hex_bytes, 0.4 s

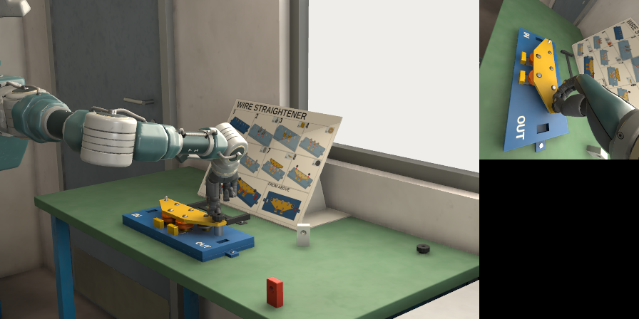R -66 522 1630, -1 100 0, -16 0 99, 0, tips 28 59 116, 23 69 124, 6 65 125, -10 40 63, -21 39 57. Base. Camera 602, 0 23 97, 100 2 0

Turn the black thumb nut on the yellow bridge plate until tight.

7F380C807800800800FFF7F18098197FF7DA7F98027D97FC8027FE7C97F98017EC801801805
